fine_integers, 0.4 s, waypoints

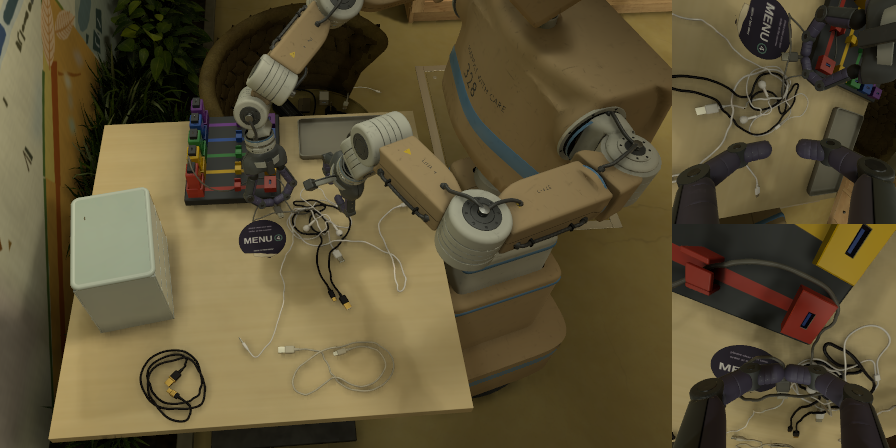R 523 -73 32, -3 31 -95, -99 -11 -1, 0, tips 0 -8 130, 0 7 131. L 417 4 131, 7 -43 -90, 8 -90 44, 22, tips 0 19 130, 0 -19 131. Base. Camera 685 730 1124, -20 -53 -82, -94 34 1
52277,-7304,3190,-21696,19331,3343,0,0,-775,13006,0,739,13107,41687,424,13056,26890,1320,741,2163,0,1925,12986,0,-1898,13090,0,0,0

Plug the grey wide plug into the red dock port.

48277,-9884,7305,-18951,21187,4538,19,0,628,12005,0,-1359,11507,41872,-1236,12514,24672,7604,-2093,2182,0,1940,12989,0,-1909,13082,-3,-6,0
